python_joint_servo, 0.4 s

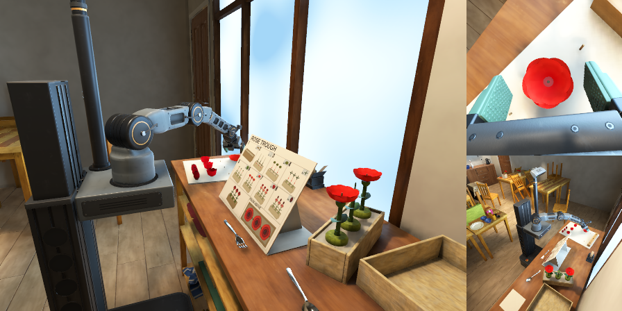R joints -41 80 38 16 23 159, 614 508 78, 42 50 -76, 77 -64 0, 94. Torso joints 577. Base. Camera 91 -939 500, 32 90 -28, 94 -33 0
arm.servo_j([-0.716, 1.389, 0.657, 0.273, 0.403, 2.770])
arm.gripper.move(0.094)
torso.move(0.577)
base.move(0.000, 0.000, 0.000)

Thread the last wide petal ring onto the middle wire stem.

arm.servo_j([-0.718, 1.456, 0.582, 0.266, 0.410, 2.777])
